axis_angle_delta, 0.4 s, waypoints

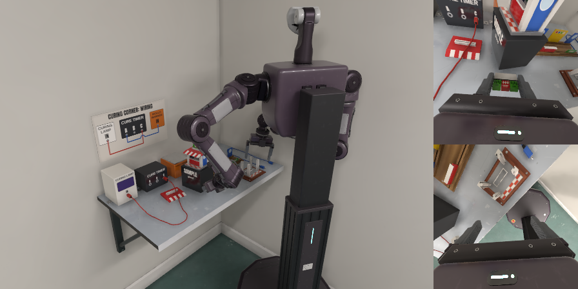R 267 84 151, 2 13 -99, -21 -97 -14, 110. L 178 364 74, 77 20 -60, 35 -92 15, 52. Base. Camera -1025 612 828, 89 -21 -40, -24 -97 -1

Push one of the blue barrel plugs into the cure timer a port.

right position: 0.0 0.0 0.0; rotation: -0.04 0.99 0.11 0.1
left position: 0.2 0.0 0.0; rotation: -0.29 0.96 -0.05 17.6; gripper: 5.0
base: 0.0 0.0 0.0
